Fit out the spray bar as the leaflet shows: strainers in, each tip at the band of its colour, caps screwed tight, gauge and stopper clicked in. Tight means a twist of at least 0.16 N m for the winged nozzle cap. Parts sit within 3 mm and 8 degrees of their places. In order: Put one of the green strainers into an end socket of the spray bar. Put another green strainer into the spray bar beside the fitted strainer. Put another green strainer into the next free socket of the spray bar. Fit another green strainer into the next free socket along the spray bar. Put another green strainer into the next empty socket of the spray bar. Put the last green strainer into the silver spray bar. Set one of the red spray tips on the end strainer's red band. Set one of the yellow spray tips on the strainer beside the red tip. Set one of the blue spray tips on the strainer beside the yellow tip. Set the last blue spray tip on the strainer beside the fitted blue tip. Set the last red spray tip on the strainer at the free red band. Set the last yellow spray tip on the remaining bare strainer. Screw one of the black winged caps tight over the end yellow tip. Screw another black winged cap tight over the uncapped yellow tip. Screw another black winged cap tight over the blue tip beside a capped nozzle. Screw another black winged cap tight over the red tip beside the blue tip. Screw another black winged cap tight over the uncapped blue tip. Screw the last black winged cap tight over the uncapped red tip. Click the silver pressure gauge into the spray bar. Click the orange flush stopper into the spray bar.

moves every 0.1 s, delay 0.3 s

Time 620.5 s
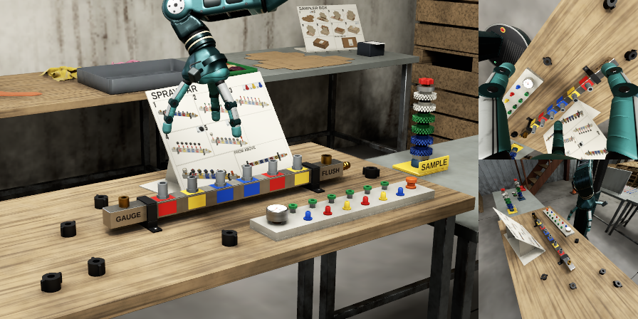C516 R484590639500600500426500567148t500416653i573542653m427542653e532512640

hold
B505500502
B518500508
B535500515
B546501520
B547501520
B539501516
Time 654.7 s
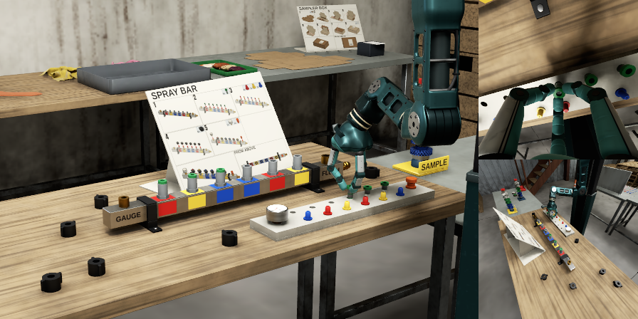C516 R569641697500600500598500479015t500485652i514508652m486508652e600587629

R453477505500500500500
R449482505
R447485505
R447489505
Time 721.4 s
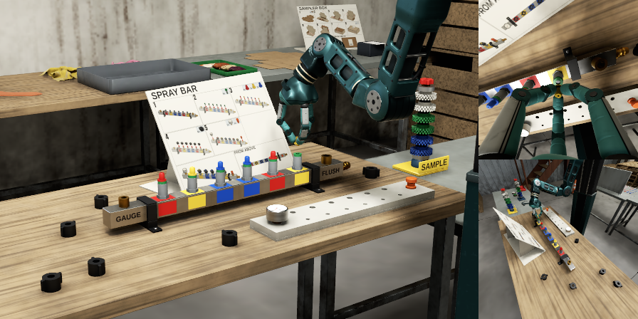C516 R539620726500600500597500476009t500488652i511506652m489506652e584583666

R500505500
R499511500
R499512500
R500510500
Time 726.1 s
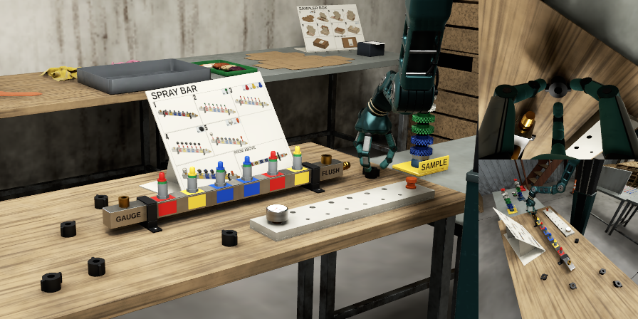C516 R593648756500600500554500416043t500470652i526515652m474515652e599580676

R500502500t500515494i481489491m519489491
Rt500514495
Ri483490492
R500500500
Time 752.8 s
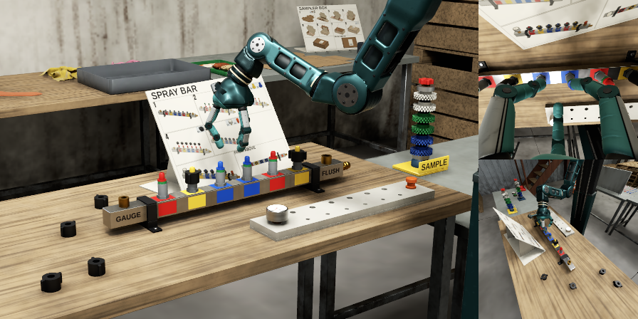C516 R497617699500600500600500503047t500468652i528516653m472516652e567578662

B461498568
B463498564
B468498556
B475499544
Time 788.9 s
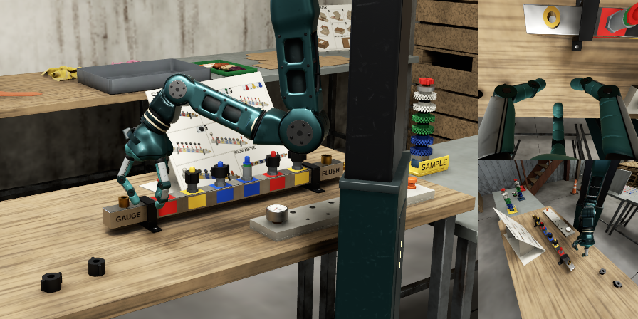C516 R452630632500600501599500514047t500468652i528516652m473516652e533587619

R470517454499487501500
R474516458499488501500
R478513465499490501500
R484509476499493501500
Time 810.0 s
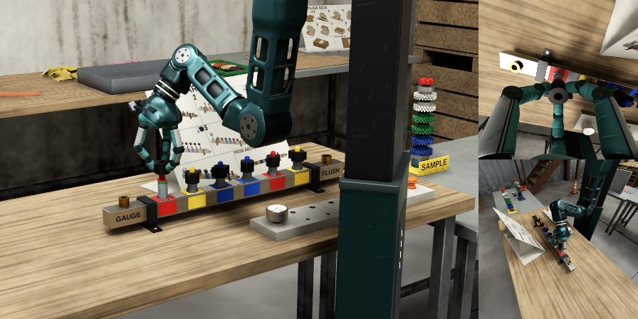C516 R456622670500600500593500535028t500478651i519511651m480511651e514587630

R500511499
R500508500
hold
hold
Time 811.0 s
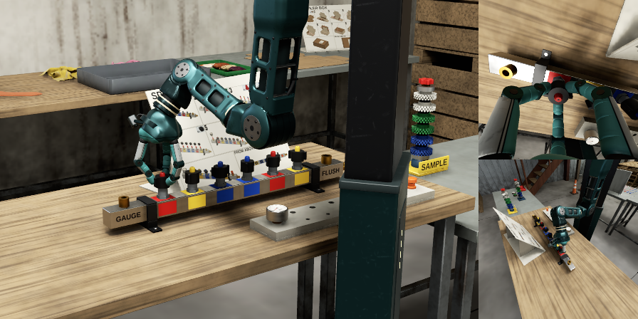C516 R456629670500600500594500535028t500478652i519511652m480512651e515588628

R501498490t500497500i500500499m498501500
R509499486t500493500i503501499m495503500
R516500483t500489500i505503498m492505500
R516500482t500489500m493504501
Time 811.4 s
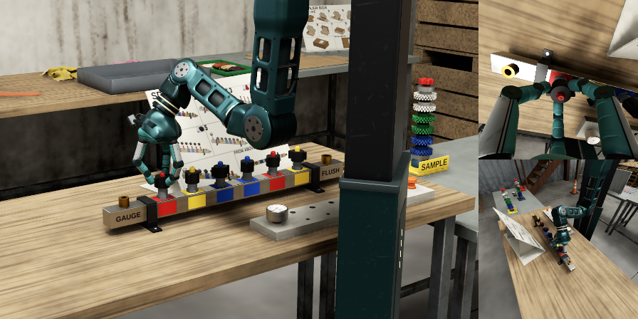C516 R456629668500600501594500535035t500476652i525514653m479512651e516588627

R509500481t500494500m495503501
R500500479
R491500478t500501500
R483500483i496498499
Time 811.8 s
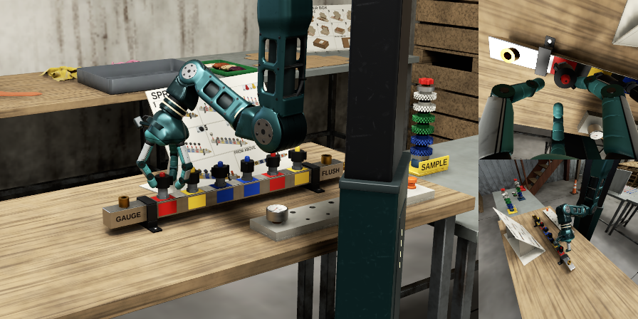C516 R461629662500600500594500535055t500464652i533519652m472516652e521588622

R477500490i495497499
R474501502
R476501512i499500501
R483501521
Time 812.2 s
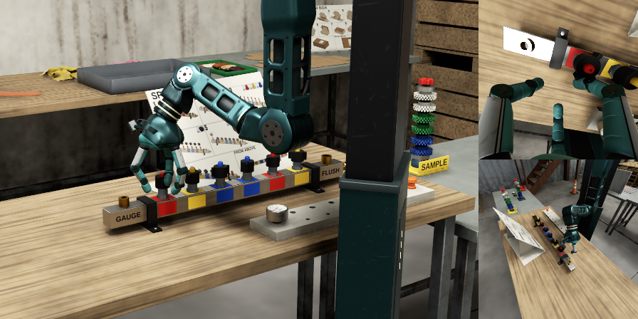C516 R457629654500600500594500535053t500464652i530518651m470517652e524588620

R492500525i503502502
R502500522
R509501517i505503502
R516501510i506503502
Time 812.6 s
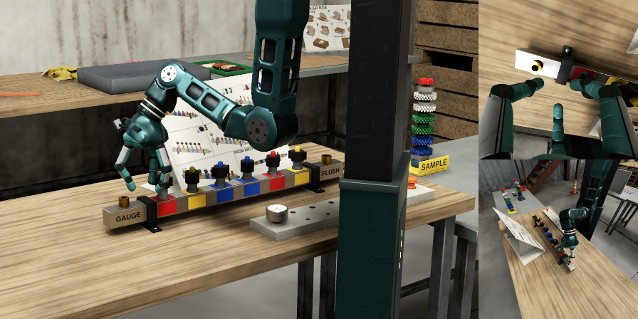C516 R449629659500600500594500535050t500464652i526515651m470517652e517588625

R522501504
R525501497i503502501
R523500491
R517500487i497499499
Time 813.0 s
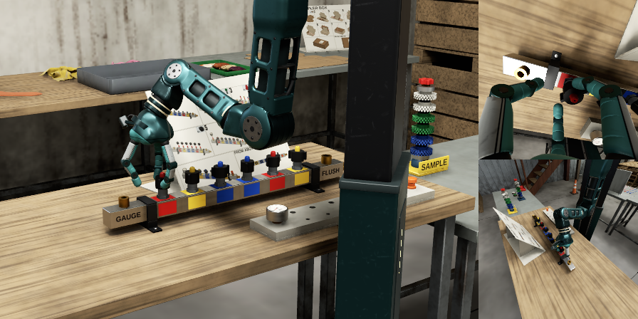C516 R453629666500600500593500536055t500464652i533519653m470517652e515588627

R509500484i496498499
R499500480i495497498
R491500478
R484500482i494497498
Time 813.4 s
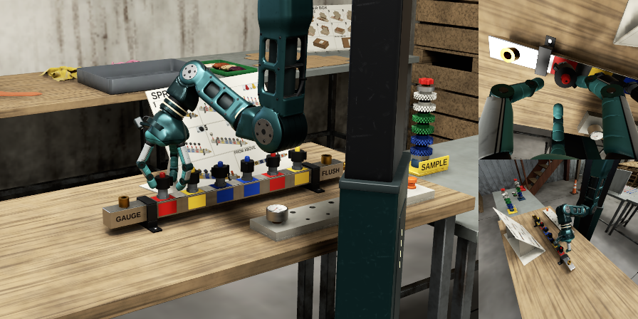C516 R461629662500600500593500536057t500464652i535520654m470517652e521588622

R478500489i494497499
R475501501
R477501511
R483500520
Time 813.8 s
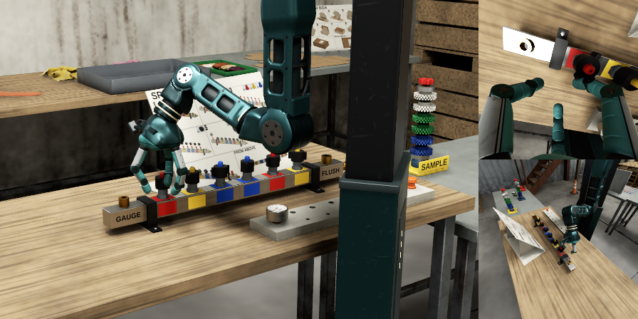C516 R457629654500600500594500535053t500464652i530517652m470517652e524588620

R492500525i502501501
R501501522i504502501
R509501516i505503501
R516501510i506504501
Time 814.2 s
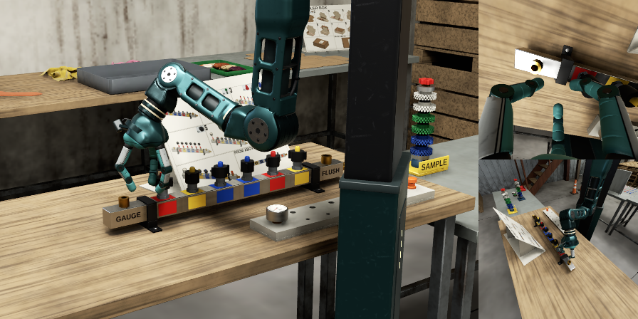C516 R449629659500600500594500535050t500464652i526515651m470517652e517588625

R521501505i507504501
R523501499
R519500495
R515500492i499499500
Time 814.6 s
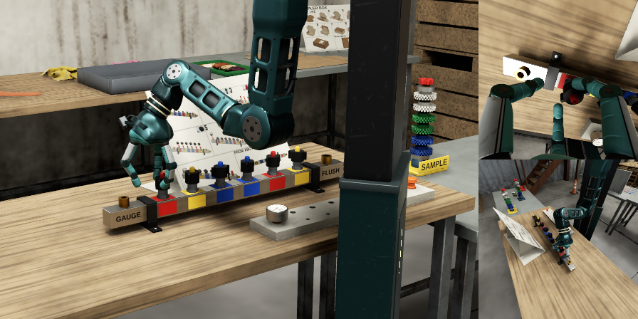C516 R452629666500600501593500536054t500464652i532518653m470517652e515588627

R513501491i497499500
R512501493i495497499
Ri493496499
Ri491495498
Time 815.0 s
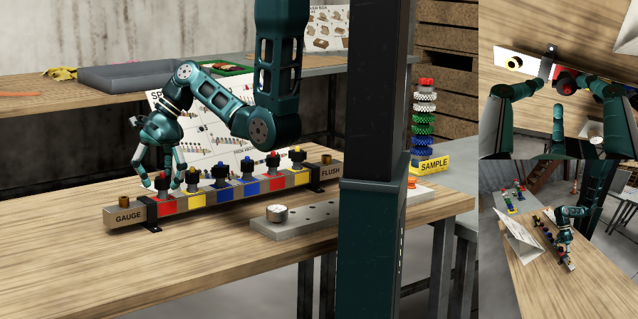C516 R457629664499600501593501537058t500464652i536521653m470517652e519588624

Ri490494498
R509500496i489494498
R505497500i488493497
R502494504t500496500i491495497m495503500
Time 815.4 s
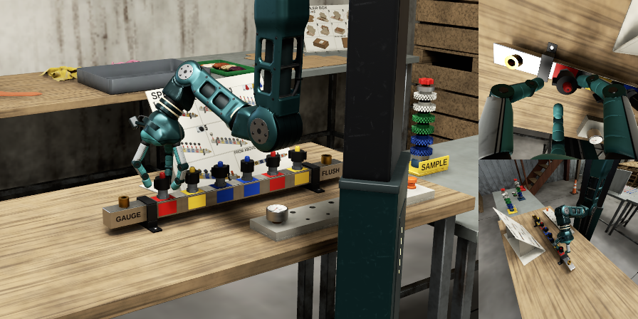C516 R458629664498600501593501538058t500464652i537521654m470517652e519588623

R502491504t500494500i494496497m494503500
R502489500
R501485498i498499499
R501481497500500500500i501501500
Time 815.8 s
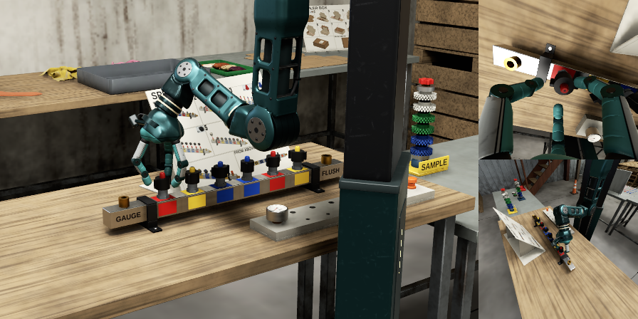C516 R458628666499600500593500537057t500463652i532519652m468518653e518588625

R504481495i505503501
R507484492500499499500i506503501
R508489492i505503501
R507494494
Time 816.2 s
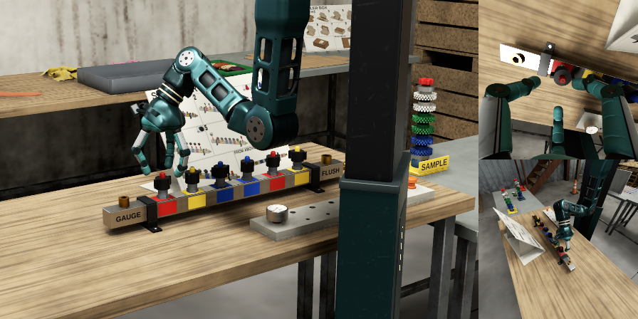C516 R459621665500600500593500536061t500459652i530517651m465520653e517588626

hold
R501500499
hold
hold
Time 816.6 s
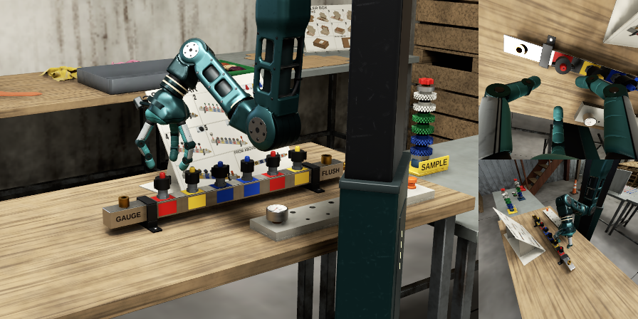C516 R462617662500600500593500537066t500458652i536521652m465520653e518588625

B499500501
B490500503
B475500508
B460500507
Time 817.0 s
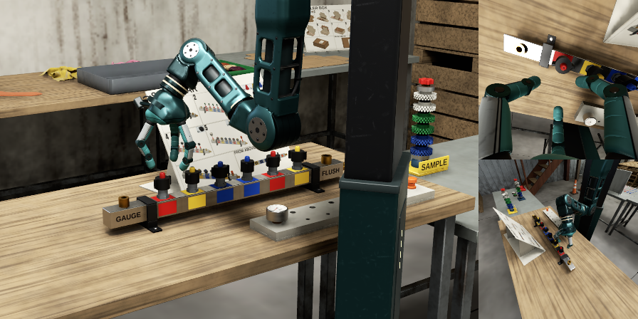C516 R461617662500600500593499537066t500458652i536521652m465520653e518588625

B452501505
B451501506
R502499500500500501500 B459501506
B474501503
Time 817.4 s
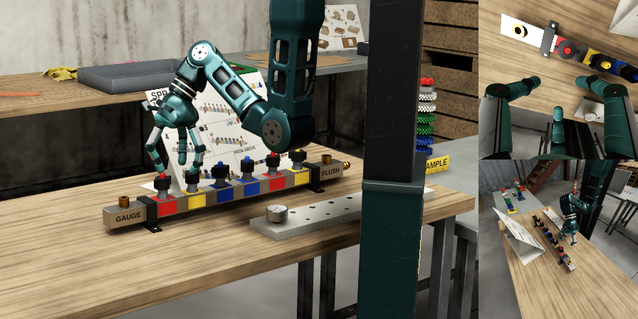C516 R470617656501600500591499541066t500458652i536521652m465520653e527588622

hold
hold
hold
hold
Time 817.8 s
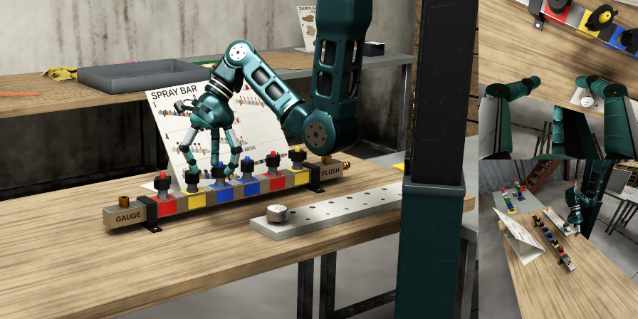C516 R486616650499600501590501543066t500458652i536521652m465520653e543588617

hold
hold
hold
hold
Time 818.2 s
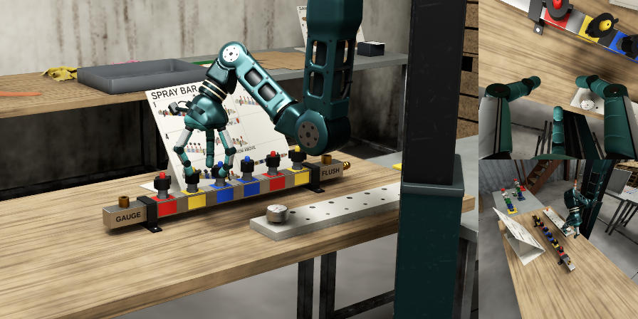C516 R483617651500600500591500542066t500458652i536521652m465520653e543588617

hold
hold
R505502500500501500500 B500500500
R512504501500502500500
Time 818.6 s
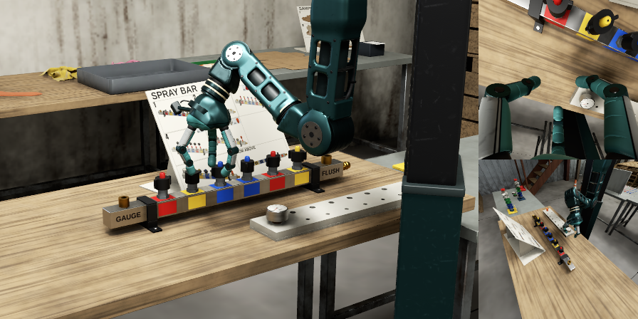C516 R484617650500600500590500543066t500458652i536521652m465520653e543588617

R520509503500503500500
R527513504500505500500
R536518505500507500500
R543521506500508500500
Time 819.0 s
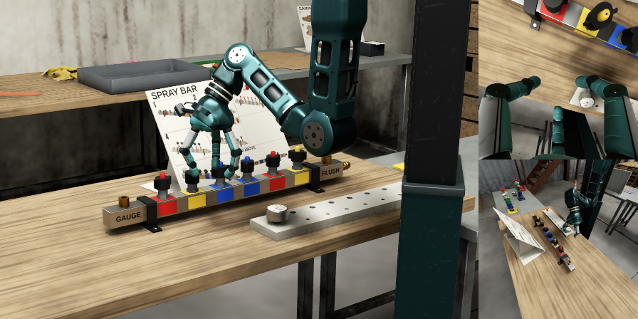C516 R487618651500600500591500541066t500458652i536521652m465520653e545588616

R546522506500508500500
R545521506501508500500
R540519506501507499500
R532516505500506499500
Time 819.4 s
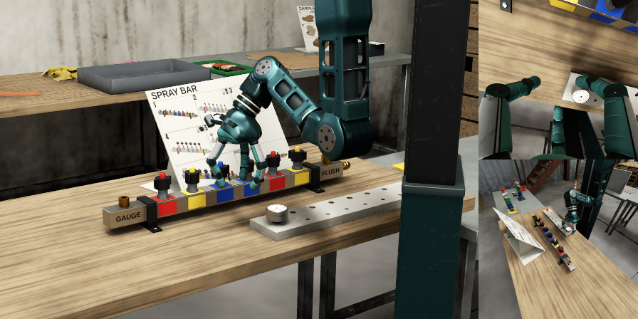C516 R503626653499600499595501531066t500458652i536521652m465520653e551587605

R521511503500504499500
R512507502
R507503501
R504501501500501499500
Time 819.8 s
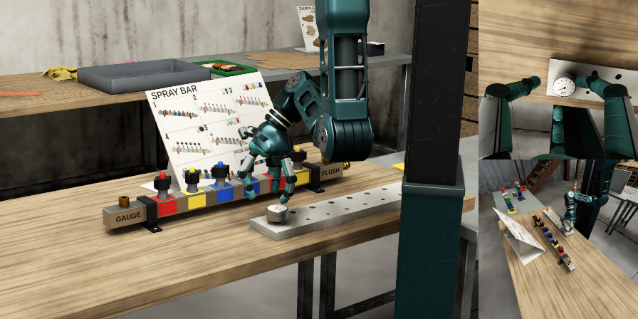C516 R519634655499600500598501522066t500458652i536521652m465520653e550586595

hold
hold
hold
hold
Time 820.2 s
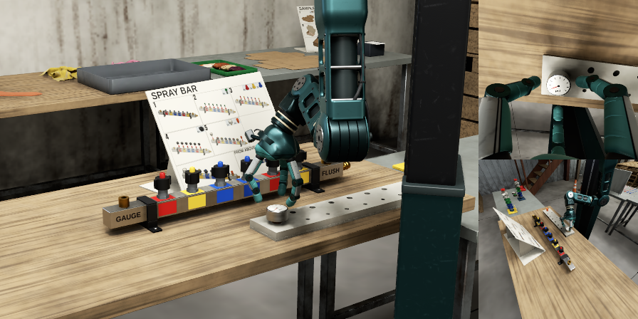C516 R522635655500600500598500520066t500458652i536521652m465520653e549585594

R500500500
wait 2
R500508499
R501516499t500502500i498499500m502499500
R501518500t500508500i493496500m507496500
R501516501t500511500i490494500m510494500
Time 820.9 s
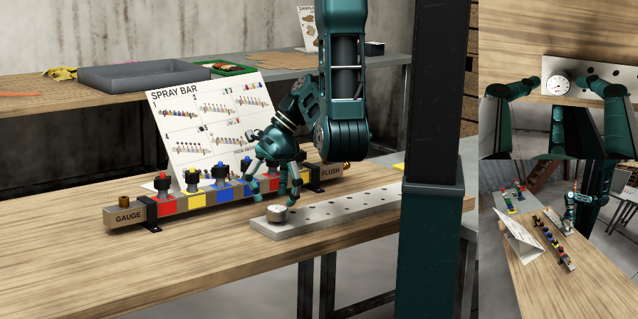C516 R522635655500600500598500520066t500458652i536521652m465520653e549585594

R500512500t500511500i490494500m510494500
R500508500t500504500i497498500m503498500
R500504500t500509497i487493495m513492495
R500502500t500523490i471483484m530483483
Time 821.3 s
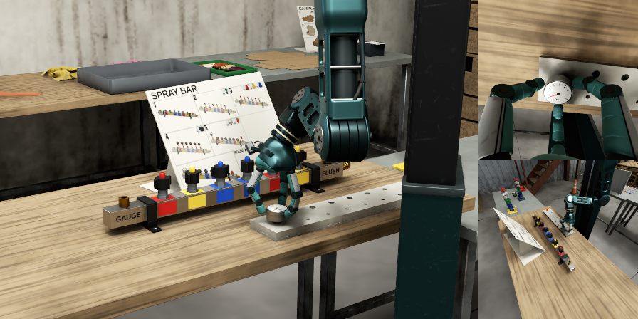C516 R522643655500600500598500520050t500467652i529517652m471517653e549585593

Rt500534481i459476470m542476469
Rt500534481
R500499500t500533482m541476469
R500495500
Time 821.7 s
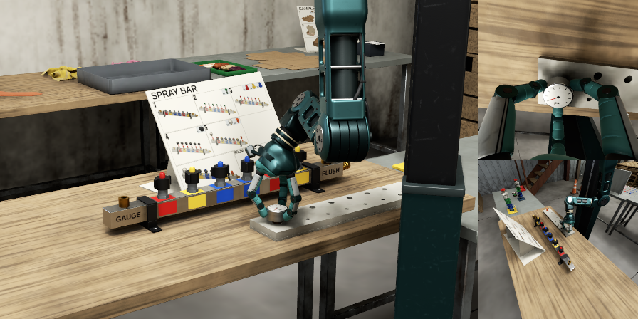C516 R522644655500600500598500520042t500471651i526515651m474515652e549585593

R500489500
R498481500
R494475500
R482471500
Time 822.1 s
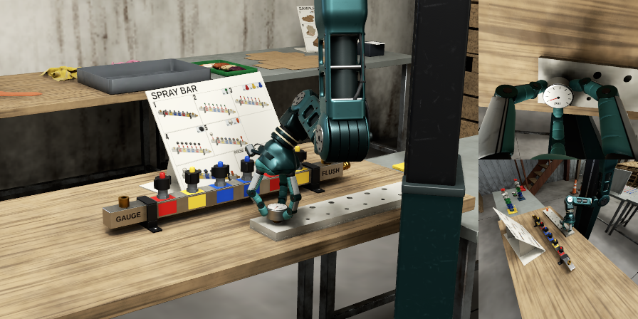C516 R522643655500600500598500520041t500471651i525515651m474515652e549585593

R470471500
R460474500
R453479500
R449484499
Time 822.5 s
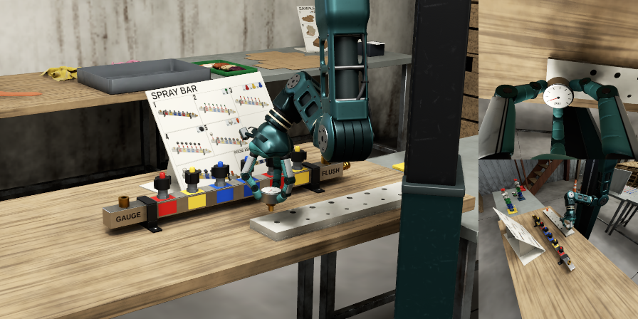C516 R517632655500600500598500520041t500471651i525515651m474515652e550586595

R447487499500500501500
R447490499
R447492499
R447493499
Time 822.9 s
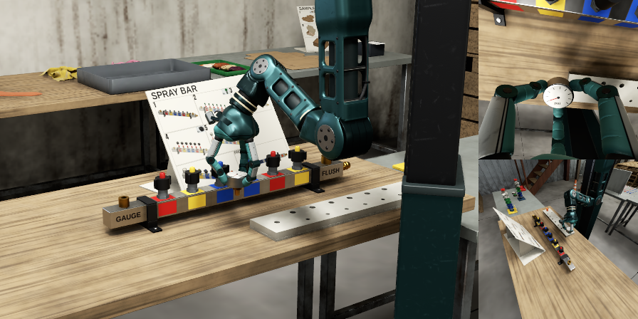C516 R497624655501600500598499520041t500471651i525515651m474515652e551587606

R447494500
R447496500
R447497499
R448497499
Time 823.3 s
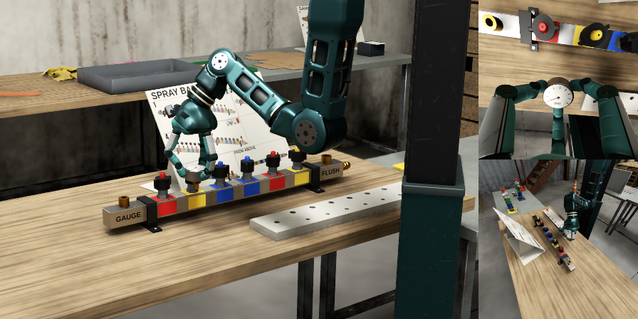C516 R474620655501600500598499520041t500471651i525515651m474515652e540588619

R449497500
R455497500
R463497500
R475498500
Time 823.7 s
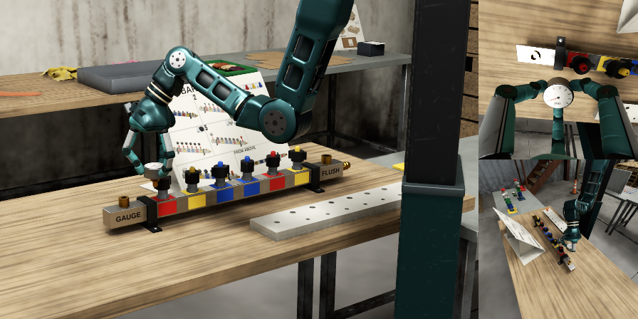C516 R451619655501600500598499520041t500471651i525515651m474515652e524584627

R486499500
R494499500
R497499500
hold
